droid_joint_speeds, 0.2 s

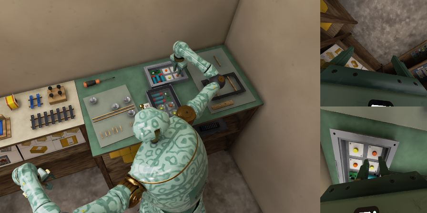R joints 118 101 -74 104 149 -141 -18, 404 -563 862, 1 0 -100, -97 23 -1, 27. L joints 6 126 11 99 151 -92 42, 525 440 880, 0 -1 -100, -1 100 -1, 110. Torso joints 91. Base. Camera -64 423 2138, 27 -46 -85, -82 -57 5

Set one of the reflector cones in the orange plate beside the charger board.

[-0.25, -0.54, 0.37, -0.01, 0.25, -0.22, 0.97, 0.51, -0.01, 0.00, 0.00, 0.00, 0.00, 0.00, 0.00, 0.00, 0.000, 0.000, 0.000, 0.00]
